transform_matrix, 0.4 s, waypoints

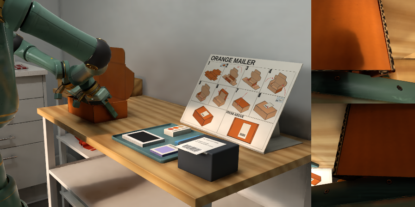R 510 -28 25, 58 -13 -81, -4 98 -19, 20. L 503 207 25, 56 16 -81, -4 99 17, 29. Base. Camera -161 -1230 375, 58 79 -22, 80 -59 0
right matrix: -0.817 -0.039 0.575 0.510 -0.141 0.981 -0.133 -0.028 -0.559 -0.190 -0.807 0.025; gripper: 0.020
left matrix: -0.827 -0.040 0.561 0.503 0.061 0.985 0.161 0.207 -0.559 0.167 -0.812 0.025; gripper: 0.029
base: 0.000 0.000 0.000

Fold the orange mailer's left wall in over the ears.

right matrix: -0.803 -0.034 0.595 0.512 -0.146 0.979 -0.141 -0.031 -0.578 -0.200 -0.791 0.016; gripper: 0.019
left matrix: -0.817 -0.044 0.576 0.505 0.066 0.984 0.168 0.210 -0.573 0.175 -0.800 0.013; gripper: 0.034
